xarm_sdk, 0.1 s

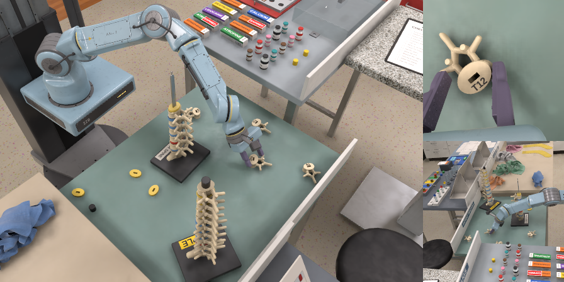R 788 108 26, 58 -8 -81, -13 -99 0, 49. Base. Camera 1070 -514 967, -35 51 -78, 81 59 2
arm.set_servo_cartesian([787.5, 107.7, 25.7, -180.0, -36.0, -7.7])
arm.set_gripper_position(583)
base.move(0.0, 0.0, 0.0)

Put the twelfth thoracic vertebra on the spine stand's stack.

arm.set_servo_cartesian([787.5, 107.9, 25.9, -179.9, -36.0, -7.7])
arm.set_gripper_position(111)
base.move(-0.1, -0.1, 0.0)
